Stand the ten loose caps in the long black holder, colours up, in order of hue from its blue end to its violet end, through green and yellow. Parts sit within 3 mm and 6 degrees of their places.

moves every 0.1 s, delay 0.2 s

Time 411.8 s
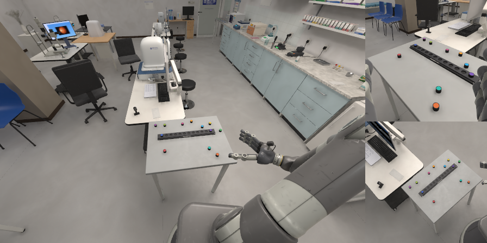C546 R583659357419517556558507581152t500408676i530590678m500590678r470590678e609557292

hold
Ri500503499r500503499
Ri500513494r500513494
Ri500520490r500520490
Ri500527483r500527483
Ri500521485r500521485
Ri500514489r500514489
Ri500507494r500507494
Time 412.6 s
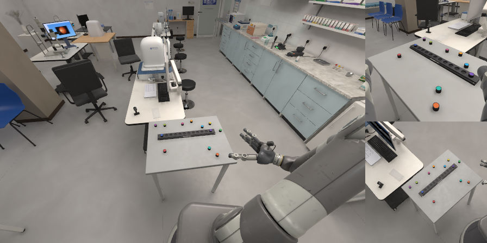C546 R583659357419517556558507581152t500407676i530615665m500590678r470615665e609557292

hold
Rt500501500m500499500
R499502505498501499500t500509500m500491500
R499505512496502496500t500512500m500488500
R497508522494504494500t500511499m500489499
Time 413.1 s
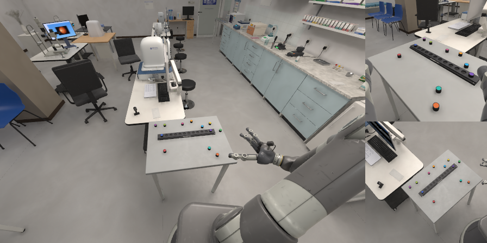C546 R583659357419517556558507581152t500408676i530625657m500589678r470625657e609557292

R495512532492505493500t500509499m500490499
R494515538490506491500t500507500m500489500
R493517540490506491500t500507500m500488500
R492517540491507491500t500507500m500488500
R491517540491508490500t500507500m500488500
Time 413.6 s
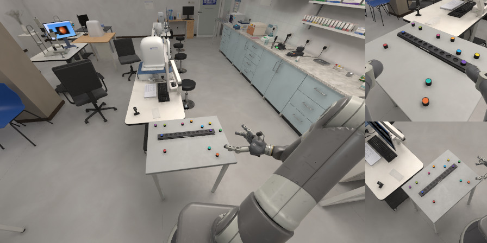C546 R580666373427535558565511575122t500424676i530625657m500570678r470625657e600554300

R489516540491508490500t500508500m500488500
R487516540491507490500t500508500m500488500
R487517540491507490500t500509500m500488500
R486518539491508490500t500509499m500488500
R484518538491508490500t500510499m500488500
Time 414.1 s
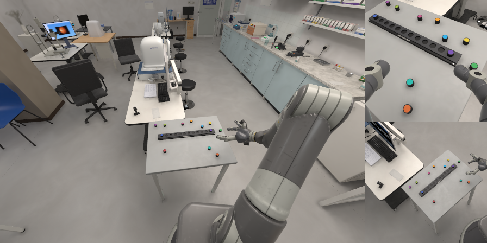C546 R575676395441556558575511565093t500434676i530625657m500551678r470625657e585553312

R483518538491509490500t500510500m500488500
R483518538492509490500t500510500m500495500
R481518538492508490500t500512500m500495500
R481519537492508490500t500512500m500496500
R479519537493508490500t500512500m500497500
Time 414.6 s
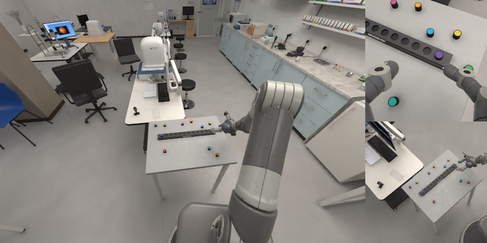C546 R566687416460574555585508552065t500448676i530625657m500536678r470625657e569556324

R479520536493509490500t500512500
R478521535493508490500t500506499i500498502m500489498r500498502
R478522534495507492500t500503500i500500501m500499500r500500501
R478523533496506493500t500505499i500499501m500494498r500499501
R481523528t500502500i500500499m500505501r500500499
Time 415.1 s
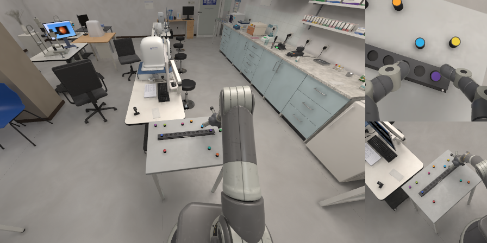C546 R555698435480586547592500539042t500463676i530624657m500528677r470624657e547567336

R483522523500501497500i500501499r500501499
R489518516i500504496r500504496
R492513510i500503497r500503497
R495508505i500504496r500504496
hold
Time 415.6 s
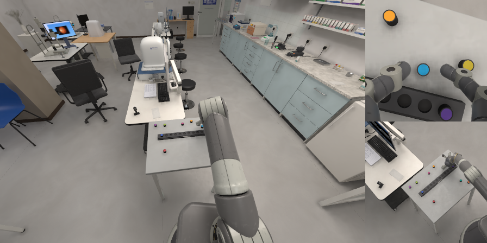C546 R546709448487588545594496535044t500465675i530622659m500532678r470622659e532584344

hold
R501500500
hold
hold
R501500500
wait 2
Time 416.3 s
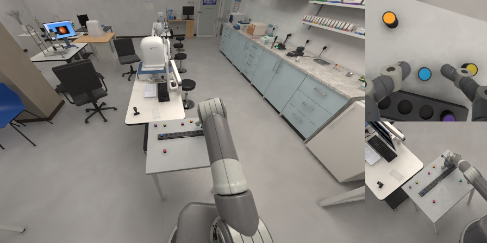C546 R545711449488588546594495535044t500465675i530622660m500532678r470622660e532587345

R500501500i500503497m500499500r500503497
R501505498t500504501m500495500
R502509495
R502511495t500504500m500495500
R501510497t500505500m500495500
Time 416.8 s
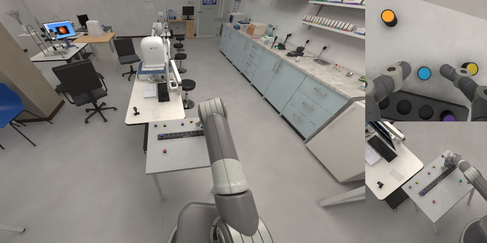C546 R546713448488588546594495535040t500466676i530621660m500530678r470621660e532587345

R501508498t500506500m500495500
R501505499m500495500
Rt500505500m500495500
Rt500505500m500495500
Rt500505500m500495500
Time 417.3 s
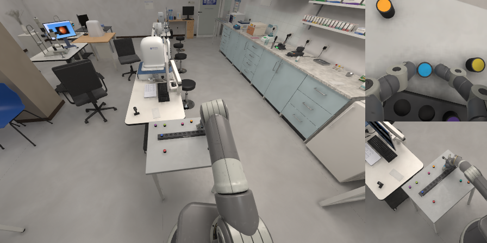C546 R547717447487588546594495535026t500473676i530621660m500522678r470621660e534589346

R500498500t500501499m500498499e494501500
R499489500t500503498i500502498m500494497r500502498e492495497
R494478498t500504498i500498502m500492497r500498502e492485493
R481471494500497500500t500505499i500495504r500495504
R465471489499493500500t500505499i500494504r500494504
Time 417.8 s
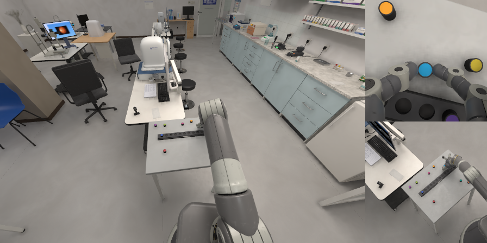C546 R546713447487588546594495535020t500476676i530620661m500519678r470620661e533588345

R454482485499488500500i500495504r500495504
R449493483499485500500i500493505r500493505
R448499483499483500500
R448499484500483500500i500497502r500497502
R448500483500483501500i500498501r500498501
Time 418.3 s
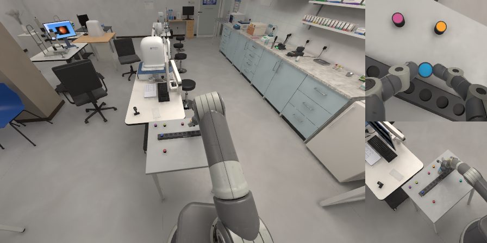C546 R524703439479588542585495552020t500477676i530611668m500519678r470611668e526576339

R448500483500483501500
R448500483499483500500i500498501r500498501
R447500483499483500500i500497502r500497502e483501496
R448501483500482500500e483503497
R449502484500483501500
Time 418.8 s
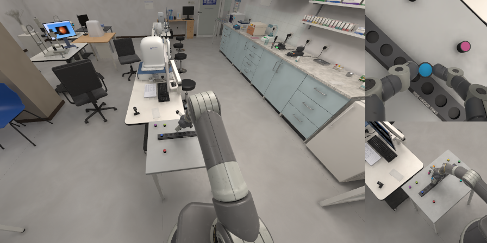C546 R495703429467588533563495577020t500477676i530607670m500519678r470607670e521573336

R453507485499485501500
R461512487500487500500
R475516492500492500500
R489515497500497501500
R497509499500499501500
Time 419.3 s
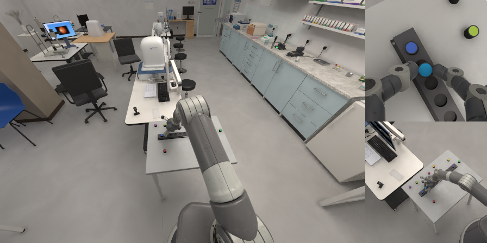C546 R470708421459588522539495592020t500477676i530605672m500519678r470605672e513577335

R500502500
hold
hold
R503501501
R506502501
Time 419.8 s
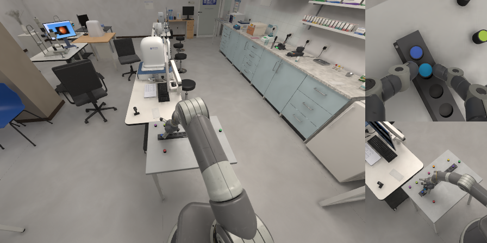C546 R468711420458588521538496593020t500477676i530605672m500519678r470605672e512581337

R505504501
R502505500
R500505500
R500504500
hold
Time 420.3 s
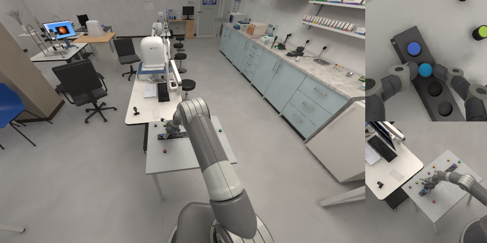C546 R470713421458588521538496593020t500477676i530605672m500519678r470605672e513582338

hold
R500502500t500502499m500496499
R501503500t500499500m500499500
Rt500498500m500501500
Rt500497500m500503499
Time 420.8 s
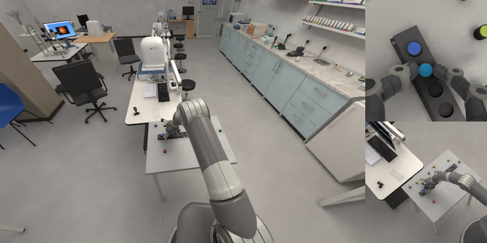C546 R469714421458588521538496593020t500477675i530605672m500520678r470605672e513582338

R500502500t500496500m500504499
R501499500t500490501i500505496m500509500r500505496
R502490499t500486501i500512491m500510500r500512491
R506479498t500491500i500514490r500514490
R520475492500502500500t500497500i500513491m500504500r500513491
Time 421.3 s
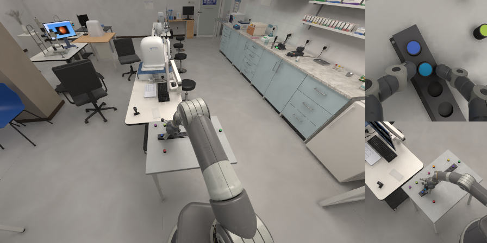C546 R470713421458588521538496593033t500471676i530607670m500527678r470607670e514582338

R536479487499505500500i500508493r500508493
R545487483499508499500i500504496r500504496
R548495482499511499500i500504496r500504496e521476491
R548499481499512500500i500503497r500503497e522480492
R549500481499513500500i500503497r500503497
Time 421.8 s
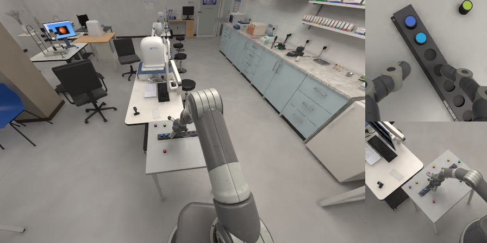C546 R486703415461588525546495588044t500465676i530619662m500532678r470619662e521569333

R550500481499513499500i500503497r500503497
R549500481499513499500i500503497r500503497
R548500481499513499500i500503497r500503497
R549501481499513499500i500503497r500503497
R549501481499513500500
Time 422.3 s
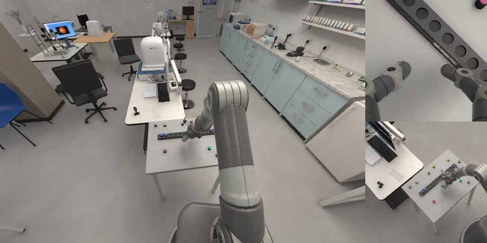C546 R514703405469589533567496574044t500465676i530617663m500532678r470617663e536559329

R549500482499513500500
R549501482499514499500i500506495r500506495e516492492
R547503482499513499500
R542509483499511499500
R536513486500509500500i500505496r500505496
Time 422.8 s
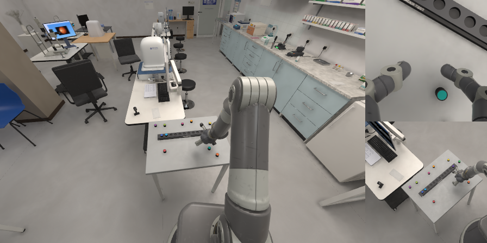C546 R542703395479590539584496554044t500465676i530617664m500532678r470617664e550553324

R523516492500506500500i500505496r500505496
R510515497i500505496r500505496
R502508499i500504496r500504496
R500503499500500499500i500502498r500502498
Ri500503497r500503497
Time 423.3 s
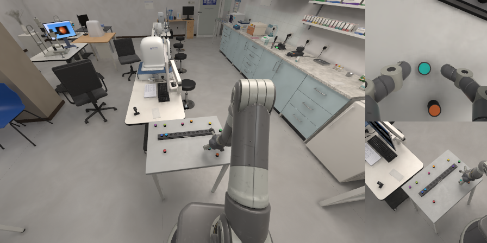C546 R555710390484590541590496544044t500465676i530623659m500532678r470623659e553556327

hold
hold
R500499500
R500502500t500505500i500503497m500496500r500503497
R500508501
R500511501m500496500
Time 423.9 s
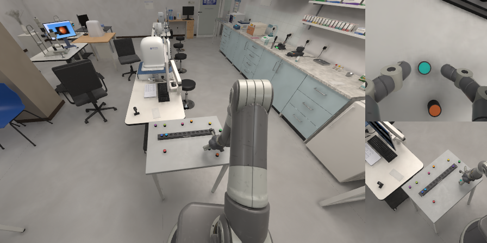C546 R555710390484590541590496544044t500465676i530622659m500532678r470622659e552557327

R500512500t500505500i500503497m500496500r500503497
R500510500m500496500
R500507500t500504500m500496500
R500504500t500504500m500496500
Rt500504500m500496500
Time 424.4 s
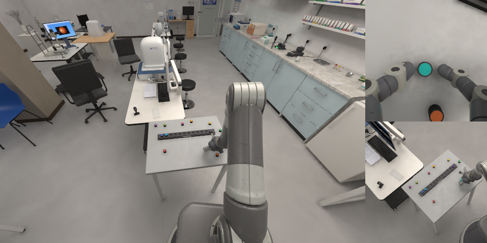C546 R555716391484590541590496544031t500472676i530621660m500526678r470621660e550561331

Rt500504500m500496500
Rt500504500m500496500
R499494500t500504500m500496500
R498483501t500501500i500503497m500497499r500503497
R489474505500499500500t500503498i500499500m500493497r500499500
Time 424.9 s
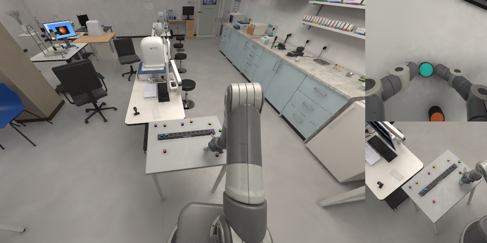C546 R555717391484590541590496544021t500477676i530621660m500522678r470621660e550562332

R474471510500496500500i500496503r500496503e505480481
R460477516499493500500t500505499i500495504m500492498r500495504e504487487
R454487521499490500500t500506499i500497502m500493498r500497502
R450496522500487500500i500499501r500499501
R449500522500487501500
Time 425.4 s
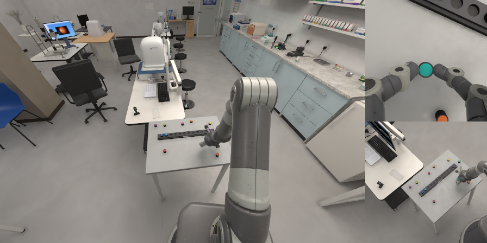C546 R544704395482590540587496549020t500477675i530613667m500520677r470613667e551553325

R449500522500487501500
R450499522500487500500i500500499r500500499
R450499522500487500500
R450500522501487500500
R450500522501488500500
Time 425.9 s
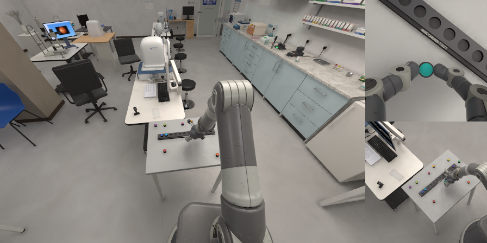C546 R516703407473590534572496569019t500478676i530611668m500520678r470611668e537559329

R450500522500488500500
R452504521500488500500
R457510519501489501500
R469514514501492501500
R484515507501496500500e490518507
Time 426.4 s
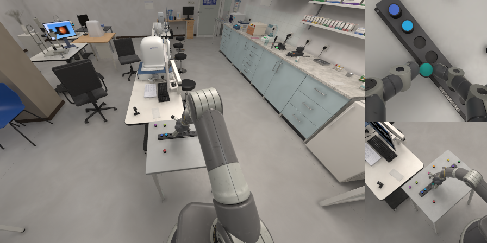C546 R488704418466590526554496584019t500478676i530605672m500520678r470605672e520570333

R494512502
hold
hold
R501500500
hold
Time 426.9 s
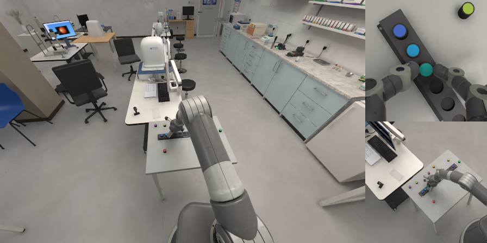C546 R479711422463590524547496588019t500478676i530605672m500520678r470605672e515579337

hold
R500501499
R500502499
R500504499
R500505500
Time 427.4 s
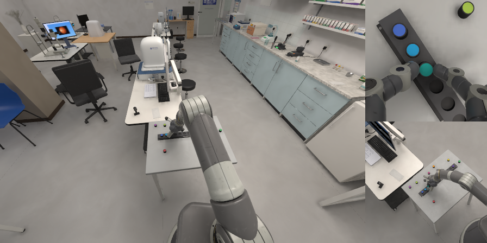C546 R479711422463590524547496588019t500478676i530605672m500520678r470605672e515579337

R500504500
R500503500
hold
hold
hold
